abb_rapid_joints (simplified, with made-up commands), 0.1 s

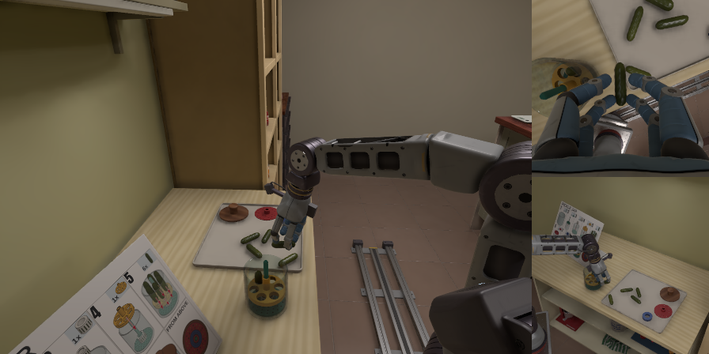R joints -6 -6 109 3 63 77, 743 52 131, 23 6 -97, 30 -95 1, 23, tips 18 -20 147, 18 19 147, -18 16 150, -18 -15 149. Torso joints 175. Base. Camera 271 539 626, 68 -60 -42, -67 -74 -3
MoveAbsJ [-5.7,-6.2,109.3,2.6,63.4,77.0], v10, fine, tool0;
g_MoveTo 23.0;
Set_thumb [18.4,-19.6,146.6];
Set_index [18.4,19.5,146.6];
Set_middle [-18.4,15.9,149.7];
Set_ring [-18.4,-14.9,149.1];
Set_torso [175.3];
Set_base [0.0,0.0,0.0];

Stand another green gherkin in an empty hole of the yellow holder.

MoveAbsJ [-6.0,-6.8,107.6,3.5,69.6,68.3], v150, fine, tool0;
g_MoveTo 23.2;
Set_thumb [18.4,-19.1,146.6];
Set_index [18.4,19.1,146.5];
Set_middle [-18.4,10.7,148.3];
Set_ring [-18.4,-9.5,147.5];
